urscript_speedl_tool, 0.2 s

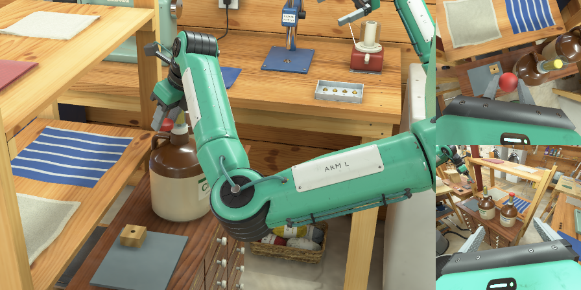R 315 491 1693, -89 36 -26, -37 -28 88, 110. L -119 609 1233, -35 89 28, 64 1 77, 41. Base. Camera 928, 0 48 88, 100 0 0

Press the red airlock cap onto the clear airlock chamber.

speedl(in_tool([0.000, 0.000, 0.000, 0.00, 0.00, 0.00]), a=5) # right
rq_move(0) # right
speedl(in_tool([0.082, 0.202, -0.046, -0.08, -0.02, 0.21]), a=5) # left
rq_move(188) # left
set_base([0.000, 0.000, 0.00])
